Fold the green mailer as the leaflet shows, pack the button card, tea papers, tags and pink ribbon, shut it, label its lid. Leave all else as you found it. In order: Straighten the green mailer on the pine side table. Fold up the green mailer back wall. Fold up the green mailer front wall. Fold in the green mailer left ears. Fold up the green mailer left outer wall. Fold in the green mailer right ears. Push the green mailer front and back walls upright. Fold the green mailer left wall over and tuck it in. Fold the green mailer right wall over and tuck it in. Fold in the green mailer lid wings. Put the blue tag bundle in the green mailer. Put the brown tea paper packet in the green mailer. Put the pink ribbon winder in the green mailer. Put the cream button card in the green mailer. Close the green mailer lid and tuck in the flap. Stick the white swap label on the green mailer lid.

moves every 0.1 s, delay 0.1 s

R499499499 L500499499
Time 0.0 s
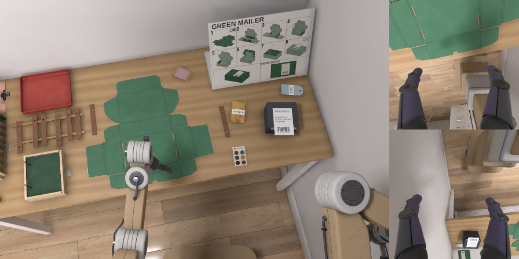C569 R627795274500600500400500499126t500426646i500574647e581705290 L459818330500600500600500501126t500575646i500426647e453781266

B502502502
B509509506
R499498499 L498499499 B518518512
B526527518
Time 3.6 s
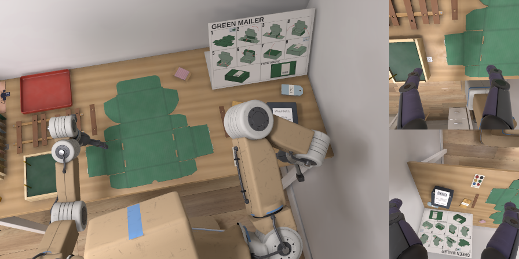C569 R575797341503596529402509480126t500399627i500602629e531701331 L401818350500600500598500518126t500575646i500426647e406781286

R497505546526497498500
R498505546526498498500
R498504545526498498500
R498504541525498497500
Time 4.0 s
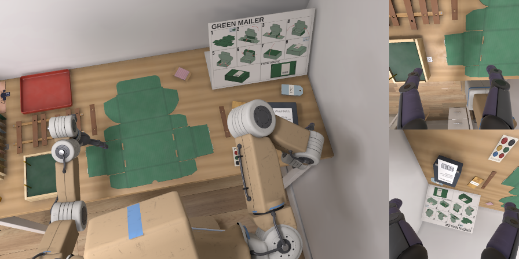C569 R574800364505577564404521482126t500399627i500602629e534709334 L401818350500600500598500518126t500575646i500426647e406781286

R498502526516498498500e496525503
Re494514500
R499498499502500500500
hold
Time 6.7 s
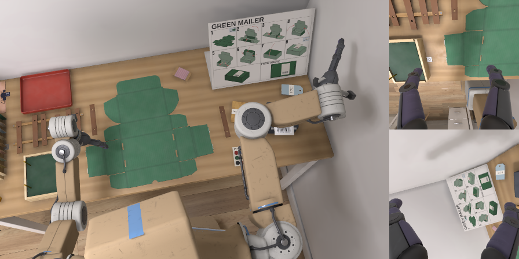C569 R602755402519552583477585453126t500399627i500602629e536718336 L401818350500600500598500518126t500575646i500426647e406781285

R494428526493485456500e494503499
R486428525491486453500e493504499
R479432523490487452500e493506498
R472438520488489451500e494505500
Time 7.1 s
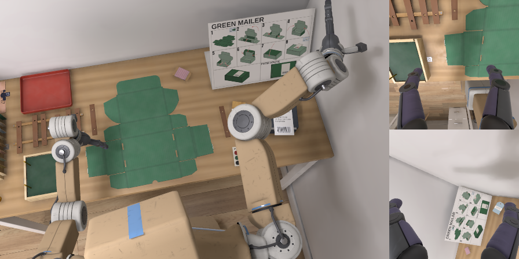C569 R600727414533547582540571443126t500399627i500602629e534718336 L401818350500600500598500518126t500575646i500426647e406781285

R467445518487491451500e492505498
R463451515487492450500e491506499
R461457513487494451500e493508499
R460466510487497453500e493507500
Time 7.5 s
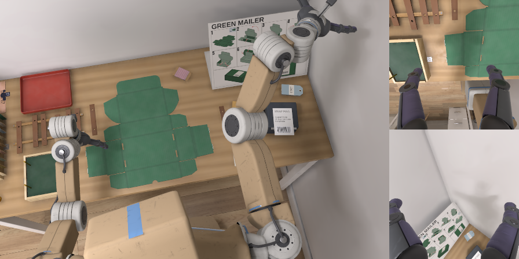C569 R587705422552534579580514441126t500399627i500602629e531719335 L401818350500600500598500518126t500575646i500426647e406781285

R461473508487499454500e492507499
R463477506488500456500e493507499
R465481505488501458500e495507498
R469486503490502462500e495506499
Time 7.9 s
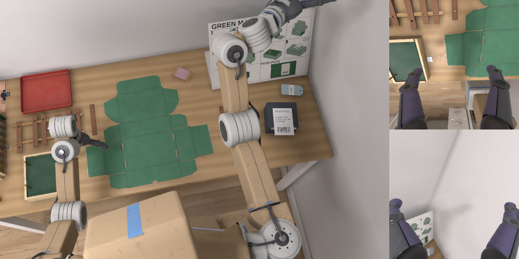C569 R572694426566511574569452446126t500399627i500602629e528722334 L400818350500600500598500518126t500575646i500426647e406781285

R472488501491503465500e495506499
R475492500492503468500e496507500
R479494500494503472500e497504499 Le500498503
R482495499495503477500e497503499
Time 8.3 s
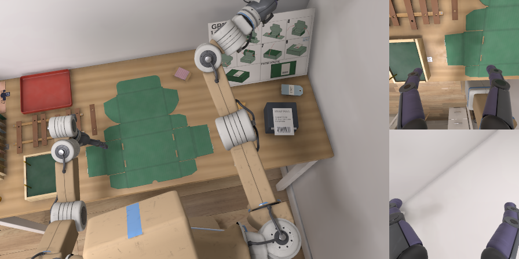C569 R560690428569488571534419453126t500399627i500602629e526725334 L400818350500600500598500518126t500575646i500426647e406781285

R486496498496503481500
R490497497497503485500
R494497497498502490500
R497498497499501494500
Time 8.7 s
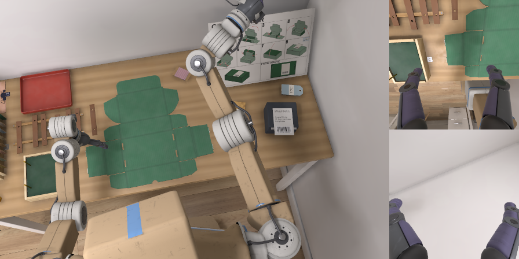C569 R554688428568475569511410457126t500399627i500602629e525726334 L400818350500600500598500518126t500575646i500426647e406782285

hold
hold
hold
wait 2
R502499495
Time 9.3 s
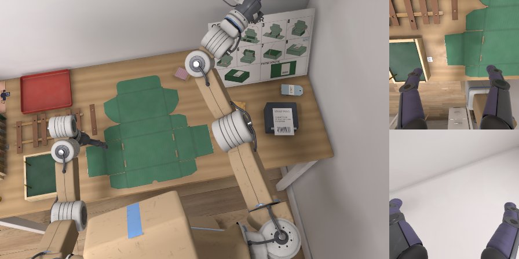C569 R553688428567473569507410458126t500399627i500602629e525727334 L400818350500600500598500518126t500575646i500426647e406781285

hold
hold
hold
R491513499501494490500 L500495507504511506500t500488500i500512500
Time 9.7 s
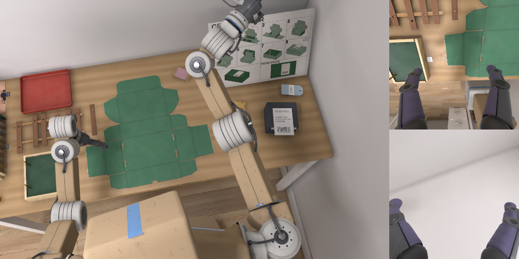C569 R554688428567473569507410458126t500399627i500602629e525727334 L400818350500600500598500518126t500575646i500426647e406781285

R478529501500488479500e538565500 L499491515507523511500
R472542501500484472500 L501488520509529514500t500489500i500511500
R470543501500483471500 L504488520510530515500t500493499i500510499
R470543499500484472500 L506489518510531515500t500494500i500511500
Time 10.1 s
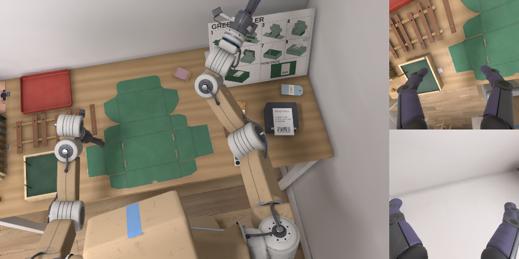C569 R544700430545457579488410458126t500399627i500602629e538747333 L400815357487598512598515488106t500561646i500439647e405781286

R469543497499484473500 L507490516510531515500t500495500i500511500
R469544495498484473500 L508491515510532514500t500494500i500512500
R471544494497484474500 L509492513509531514500t500493500i500512500
R473545492497484474500 L511493511509532514500t500492500i500512500
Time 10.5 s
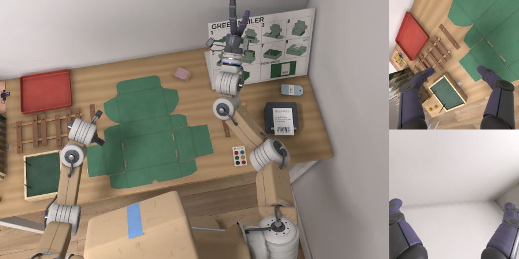C569 R533715430514450585468416456126t500399627i500602629e555763327 L403812364477592531582536455087t500555646i500451647e402782284

R474545491496484475500 L511495509509532513500t500492500i500512500
R475545489495485476500e533498491 L511497507509532513500t500492500i500512500
R475545488495485476500 L511498506509532513500t500492500i500510500
R476546486494486476500 L511499504509532514500t500492500i500505500
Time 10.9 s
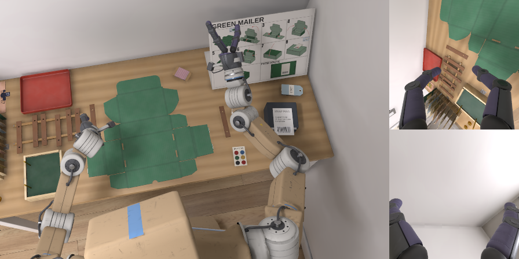C569 R520737426475458587449429451126t500399627i500602629e570766321 L408810369480581556540559430060t500544646i500467647e396784279

R477545485493486476500 L510501502508532514500t500489500i500503500
R478543483493487477500 L508503501508532513500t500492500
R478543482492487478500 L508504500507533513500t500496499i500510498e467490491
R479542481492488478500 L506505498507533513500t500498500i500501500
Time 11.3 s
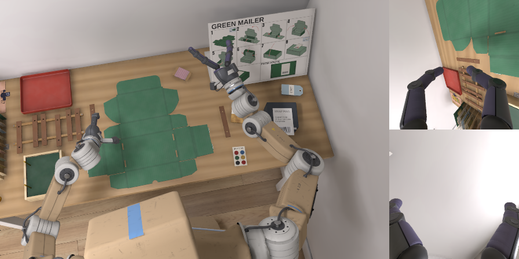C569 R509757420448479583437443447126t500399627i500602629e580763318 L413811371494570571493571429045t500533646i500471647e385784274

R480542480491488478500 L504507498507533513500t500495499i500506499
R482541479491488479500 L503508497506532512500t500498500i500496500
R482542478490488479500 L502509497506533513500t500498500i500497500
R482541478490489479500e498485510 L500510497506533513500
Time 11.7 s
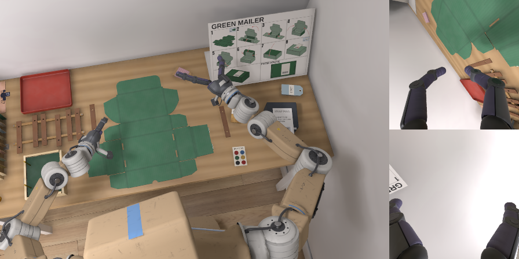C569 R501776412433508574431456442126t500399627i500602629e584759318 L416814370516564575450571450038t500529646i500475646e372779271

R482541477490490479500 L498511497506533513500
R483540475490490479500 L496511496506533513500
R483541473489490479500 L495512496506533513500
R483540472488491479500 L493513497505533513500
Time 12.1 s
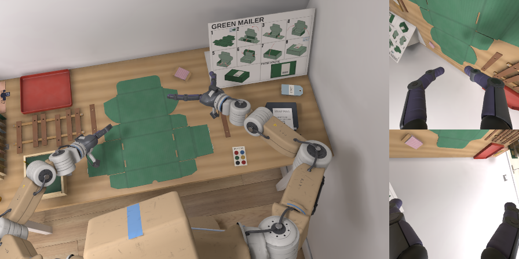C569 R494792404430534563429466438126t500399627i500602629e583754322 L416819369535563569424563481040t500529646i500472646e365773270

R484539472488491479500 L492513499505533514500
R484539472488491479500 L491513500505533514500
R484540471488492479500 L491513500505533514500
R485539470488492479500 L491513501504533514500
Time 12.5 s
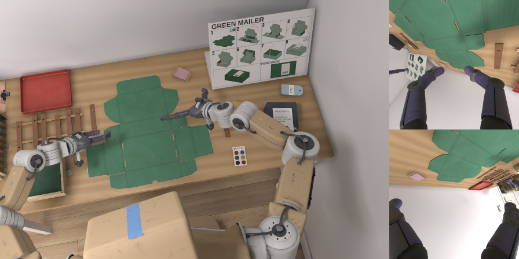C569 R487812391439566543429478433126t500399627i500602629e575752327 L413826368553567551415544530040t500529646i500472646e364766278

R486538469488493479500 L490513501504532514500
R486539468487493478500 L490507502503522511500
R486537470488493479500 L493500502502509506500
R490524478492495485500
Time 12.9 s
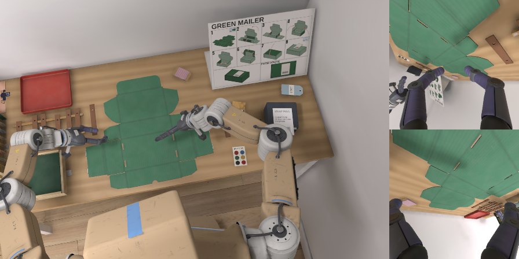C569 R481828380455585527430485430126t500399627i500602629e557751332 L409831369558574534427530561040t500529646i500472646e374755294

R496509489
hold
hold
hold
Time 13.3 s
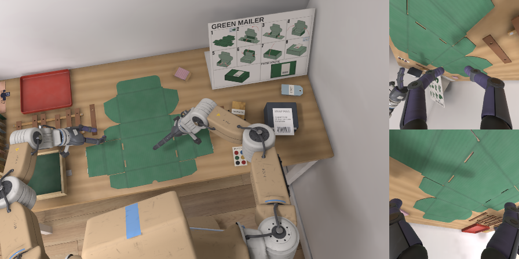C569 R479835375466592518432489428126t500399627i500602629e546751333 L408831370558574534427528562040t500529646i500472646e375754295

hold
hold
R500498500
hold
R501498500
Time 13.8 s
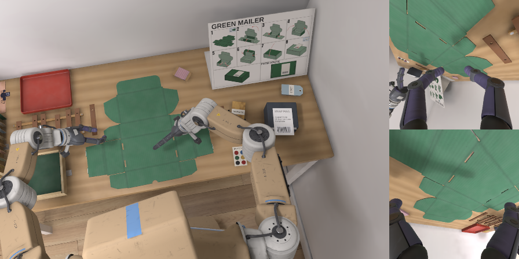C569 R479835375466592518432489428126t500399627i500602629e545751333 L408831370557575534427528562040t500529646i500472646e375754295

R501498499
hold
hold
R501501498 L501501497e504501503
R501508498e496512499 L502508497e503508503
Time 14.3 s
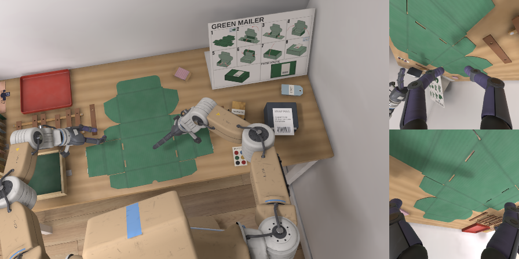C569 R479835375466592518432489428126t500399627i500602629e545750333 L408831370557575534427528562040t500529646i500472646e375754295

R501517498e496524497 L502516497e503516503
R501523499e495531496 L502523497e505521504
R501524499e495530496 L501524498e507521505
R501521499500500500500e496526498 L501520498e505520504
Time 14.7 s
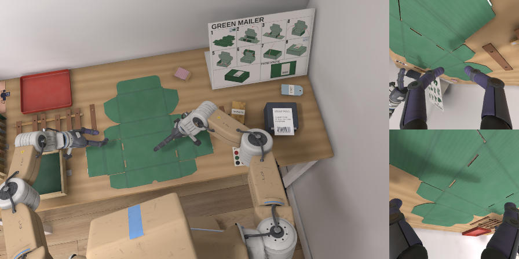C569 R479841375466592518432489428126t500399627i500602629e545759332 L408838370557575534427528562040t500529646i500472646e375760296

R501518498e497525499 L501516498e501519502
R501512498e499523500 L501511497e496517500
Re499516499 Le498510501
hold
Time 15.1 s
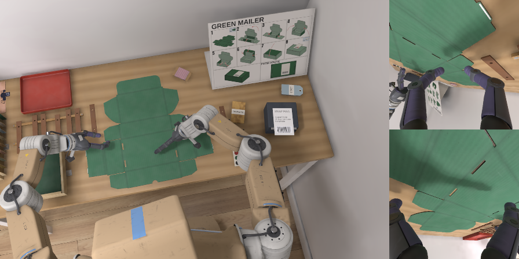C569 R479850375466592518432489428126t500399627i500602629e545769331 L408846370557575534427528562040t500529646i500472646e374768295

R501498499 L502497498
hold
hold
R501500499 L501500497
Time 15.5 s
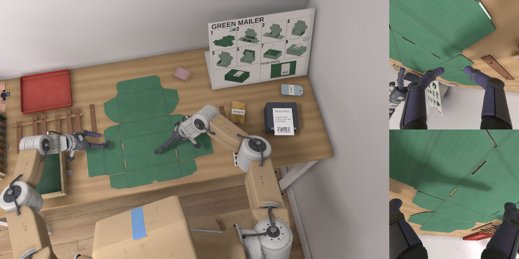C569 R479850375466592518432489428126t500399627i500602629e545771331 L408846370557575534427528562040t500529646i500472646e374769295

R500505498500499500500 L500506497
R500511497 L500511497
R500514497 L500513497500499499500
R500513497501499501500 L500512497
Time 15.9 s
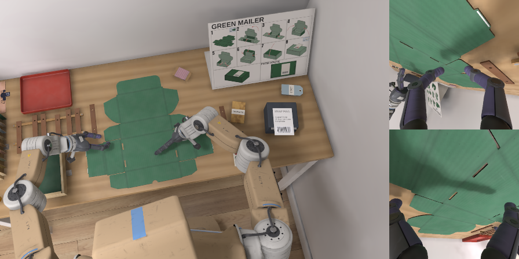C569 R478853375466592517433489427126t500399627i500602629e544772330 L408850370558574534427528562040t500529646i500472646e376770296

R500508497 L501508497
R501503498 L502502497
R501501498
R500501497 L504500494
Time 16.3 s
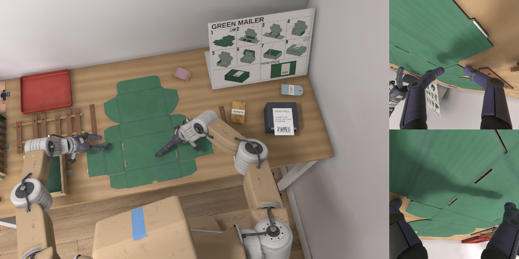C569 R478857375465592518433489426126t500398626i500602629e543774329 L407853370558574535427528562039t500528645i500472646e380771298

R498500491 L509500490t500502501
R497500484 L513500484
R501500477 L514500475t500501501
R507500473 L513500468
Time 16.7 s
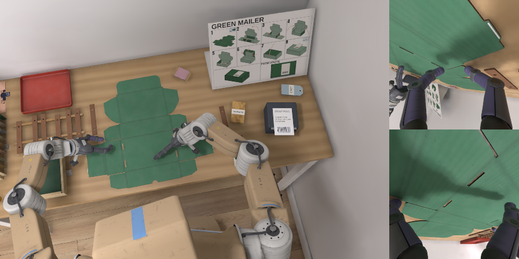C569 R477857371466592519433490426126t500398626i500602629e544775329 L410852367558574535427528562040t500529646i500472646e375773294

R510500471 L512500465t500500501
R510500471 L512500466
R510500472 L512500467
R510500471 L512500467
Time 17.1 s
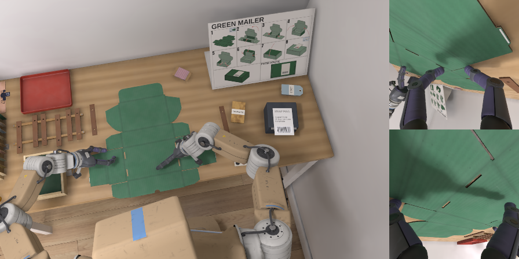C569 R480857360466592519433490426126t500398626i500602629e553779327 L414852354557574535426528562040t500529647i500472646e364778281

R510500471 L511500467
R510500471 L511500467t500499500
R510500472t500501501 L512500468
R510500473 L511500469
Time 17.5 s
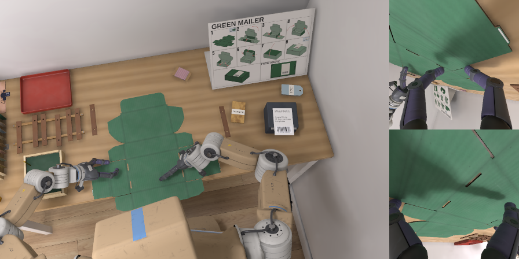C569 R484857349466592519433490426126t500398626i500602629e560782324 L418852342557574535426528562040t500529647i500472646e358781271

R508501479t500502501 L509500477t500499499
R505501486 L506500485
R503500492
L502499496
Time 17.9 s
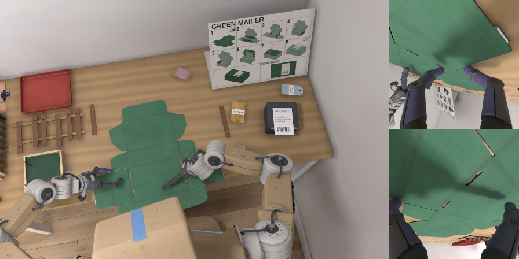C569 R486857342466592519433491426126t500398626i500602629e564784322 L421852334558574535427528562040t500528646i500472646e356781264

hold
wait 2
Re499497503
Re499488509 Lt500500501
Re498480514
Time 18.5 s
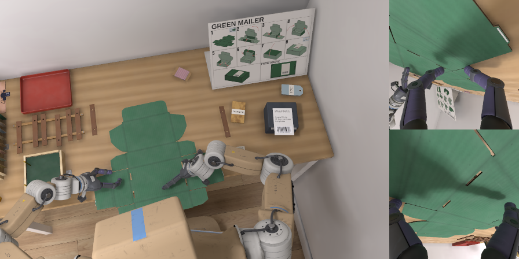C569 R486857342466592519433491426126t500399626i500602629e564783322 L421852334558574534427529562040t500529646i500472646e355782264

Re496476516
Re494476515
Re492474515
Re490475513
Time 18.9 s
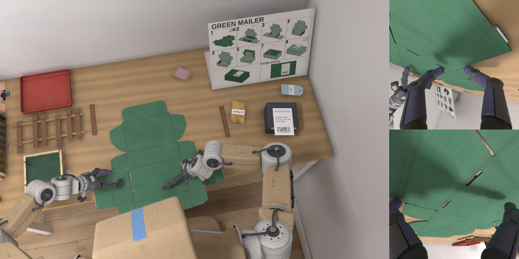C569 R486857342466592519433491426126t500399626i500602629e563774328 L421852333558574534427529562039t500528646i500472646e355782264

Re489475512
Re491482508
hold
hold
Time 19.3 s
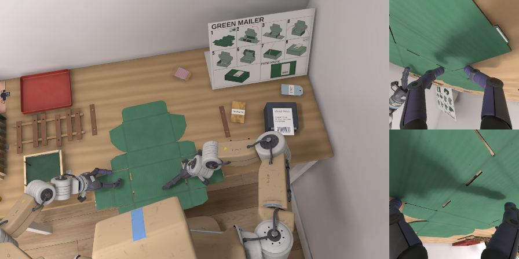C569 R486857342466592519433491426126t500399626i500602629e559764333 L421852333558574534427529562039t500528646i500472646e355782264

R494489492498500500500 L494487507498498497500t500501500
R486480484499500499500 L488477515496496493500
R477484474501500497500t500499500 L486475519494492488500
R473497466502499495500 L489481518492490485500
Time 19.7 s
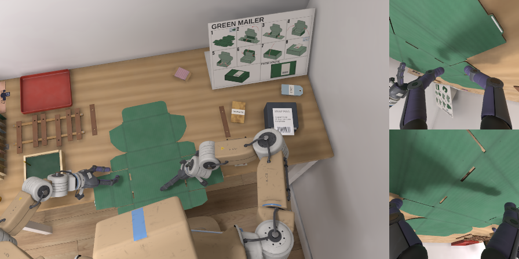C569 R484853339467593518433491426126t500400627i500602629e555762334 L419848337560572534426533559040t500529646i500472646e354780265

R473509464502498495500e451510494 L491486517491488483500
R479515469503498496500 L493488516491487482500
R488511480 L494489516491487481500
L494489516491487481500
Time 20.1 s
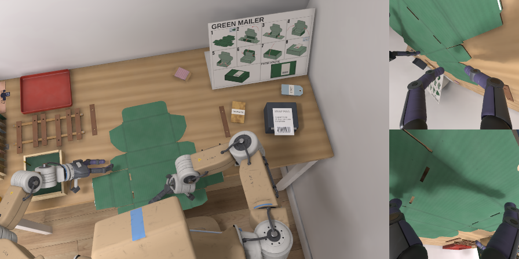C569 R473856326472594521434497425126t500398627i500602629e538766332 L414842344570562536429557541040t500529646i500472646e355779267

R501500499500500500500 L493490516491487482500
L493494516491488483500
R501500499503500500500 L496509515494492489500
R501500498507500500500 L501523513
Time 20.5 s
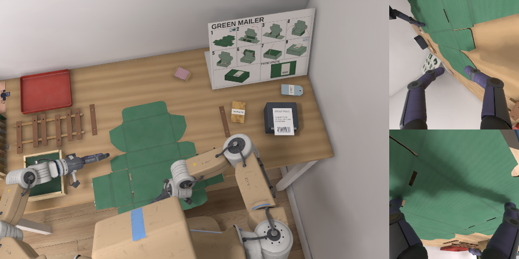C569 R472857325473594521435498424126t500398627i500602629e535767332 L412838351577548542441578519040t500529646i500472646e359781270

R502501498509500500500 L503520507
R502501498510500500500
R501501498510500500500
R501500498510500501500
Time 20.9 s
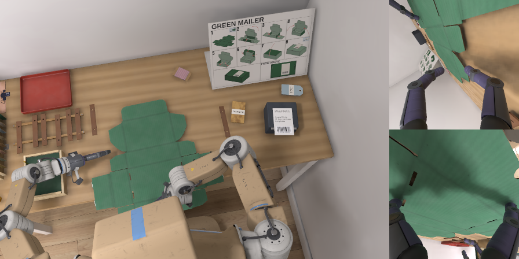C569 R472858325473592530435505425126t500398627i500603628e532769330 L412845355578545543444581516040t500529646i500472646e364783276

R501500499510501501500
R501501499509501500500 L503498500
R501500499506500500500 L513499502
L523498504
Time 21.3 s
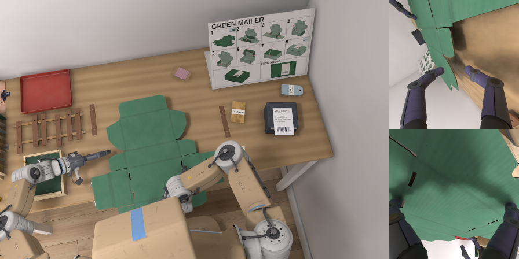C569 R472858325473586543434516427126t500398627i500603628e529773327 L412845355578546543443581516040t500529646i500472646e364783276

L528498505
L527498505
L528499505
L529498506
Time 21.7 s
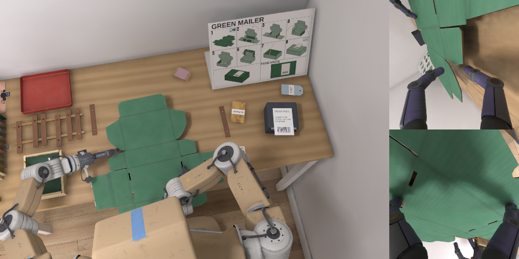C569 R472858325473585545434517427126t500398627i500603628e528773327 L421845357578546543443581516040t500529646i500472646e368786277

L528498506
R501498500500500500500 L526498505
R501493500497500503500i500499501 L517498502
R501487500493499505500
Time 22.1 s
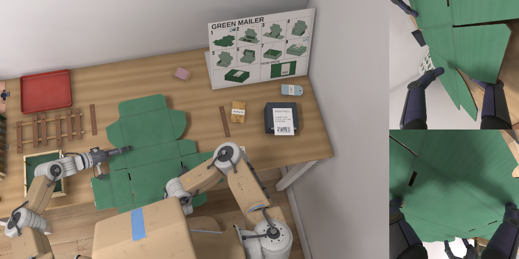C569 R472858325473585545434517427126t500398627i500603628e528773327 L431845360578546543443581516040t500529646i500472646e372788279

R500483501491498507500e522478516 Lt500499500
R500482501491498507500
R501488500494499505500
L501498499t500499499
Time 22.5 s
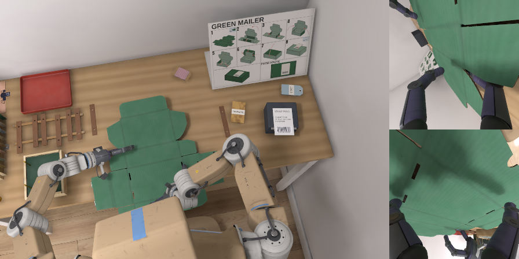C569 R472853325465587535435504424126t500398627i500602629e536766332 L434845360578546543443581516040t500529646i500472646e373789279

hold
hold
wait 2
L501497499
L502496498t500501500
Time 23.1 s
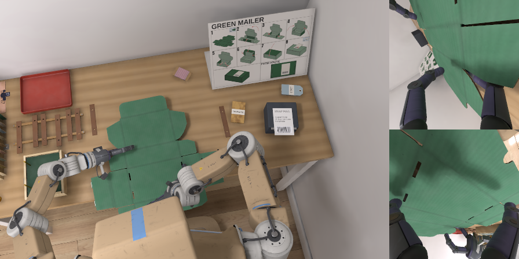C569 R472852325463587533435501424126t500398627i500602629e538765333 L434845360578546543443581516039t500528646i500472646e373789279

L501497498
hold
Lt500500501
hold
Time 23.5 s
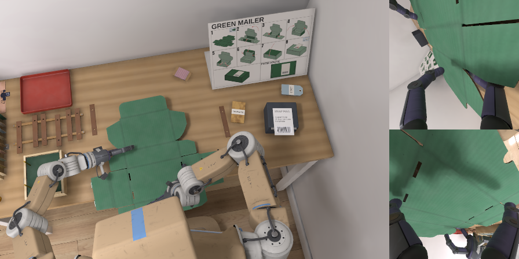C569 R472852325463587533435501424126t500398627i500602629e538765333 L434845360578546543443581516040t500529646i500472646e373789279

Rt500508508i500492507
Rt500514512i500480514 Lt500499500
Rt500518514i500475515
Rt500514509i500475513
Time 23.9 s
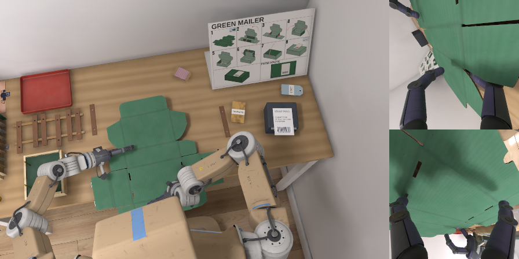C569 R472852325463587533435501424126t500405633i500595635e538765333 L434845360578546543443581516040t500529647i500472646e373789279

Rt500520511i500467511
Rt500521510i500467508
Rt500521509i500466505
Rt500522507i500466501 Lt500499499
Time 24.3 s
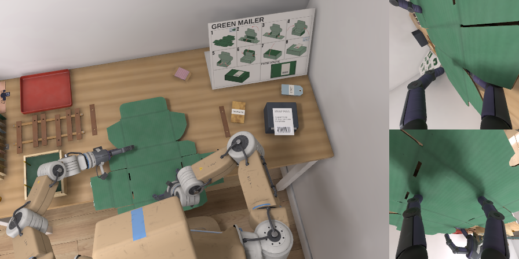C569 R472852325463587533435501424108t500429648i500554652e538765333 L434845360578546543443581516040t500529646i500472646e373789279

Rt500522506i500467497
Rt500523505i500467494
Rt500523503i500469490 Lt500498500
Rt500524502i500472488
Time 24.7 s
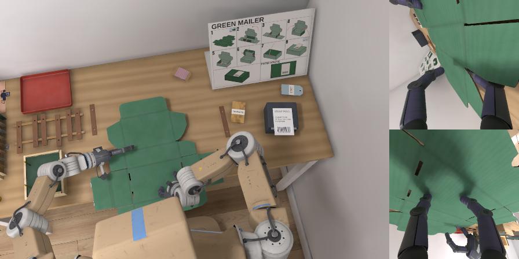C569 R472851325463587534435502424053t500446654i500515649e538765333 L434845360578546543443581516041t500530646i500472646e373789279

Rt500526501i500483490
Rt500526499i500503499 Lt500497500
Ri500516506 Lt500496499
Rt500515498i500518507 L502498499
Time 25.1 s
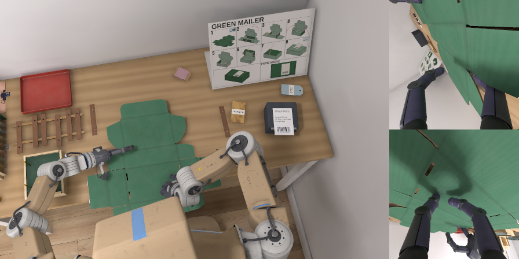C569 R472851326464586535434503425017t500465655i500498640e538765333 L434845360578546543443581516041t500530646i500472646e373789279

Rt500508498
R499502496t500502498i500506502
Rt500498497i500503501 Lt500497500
hold
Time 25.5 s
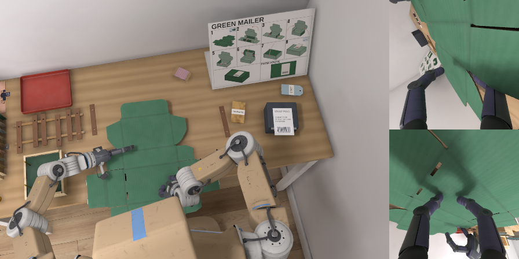C569 R472851325463586534435502424029t500468653i500513646e537765333 L434845360578546543443581516040t500529646i500472646e373789279

Rt500503497
Rt500512496
Rt500521495
Rt500524493
